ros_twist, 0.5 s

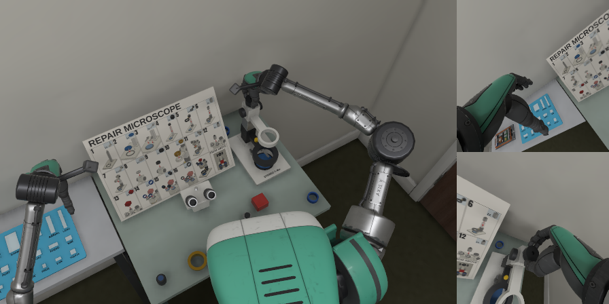R 645 -297 234, 0 1 -100, 98 -21 0, 30, tips 15 25 124, 24 69 125, 7 71 125, -10 41 58, -21 41 53. L 541 296 341, 0 0 -100, -100 0 0, 96, tips 15 12 123, 21 -106 124, 4 -106 125, -13 -107 122, -28 -104 102. Base. Camera -45 184 1229, 47 -27 -84, -48 -88 2

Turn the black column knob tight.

right_twist: {linear: {x: 0.001, y: 0.000, z: 0.000}, angular: {x: 0.00, y: -0.01, z: -1.86}}
right_gripper: {position: 0.016}
right_thumb: {thumb_x: 0.000, thumb_y: -0.019, thumb_z: 0.006}
right_index: {index_x: 0.002, index_y: 0.010, index_z: 0.002}
right_middle: {middle_x: 0.000, middle_y: 0.008, middle_z: 0.003}
right_ring: {ring_x: 0.001, ring_y: 0.002, ring_z: -0.002}
right_little: {little_x: -0.002, little_y: 0.000, little_z: -0.003}
left_twist: {linear: {x: 0.000, y: 0.000, z: 0.000}, angular: {x: 0.00, y: 0.00, z: 0.00}}
left_gripper: {position: 0.096}
left_thumb: {thumb_x: 0.000, thumb_y: 0.000, thumb_z: 0.000}
left_index: {index_x: 0.000, index_y: 0.000, index_z: 0.000}
left_middle: {middle_x: 0.000, middle_y: 0.000, middle_z: 0.000}
left_ring: {ring_x: 0.000, ring_y: 0.000, ring_z: 0.000}
left_little: {little_x: 0.000, little_y: 0.000, little_z: 0.000}
cmd_vel: {linear: {x: 0.000, y: 0.000}, angular: {z: 0.000}}
